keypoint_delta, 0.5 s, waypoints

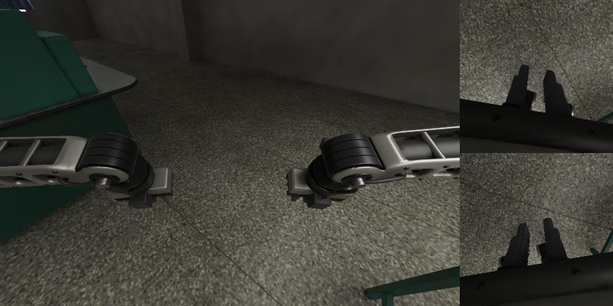R 184 366 223, 4 96 27, 99 0 -14, 21. L -184 365 223, -4 96 28, 99 0 14, 21. Base. Head 0 43. Camera 527, 0 68 73, 100 0 0

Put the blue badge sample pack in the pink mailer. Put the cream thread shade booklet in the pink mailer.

R500501500 L500500501500500500500500500 B627489395 E500499
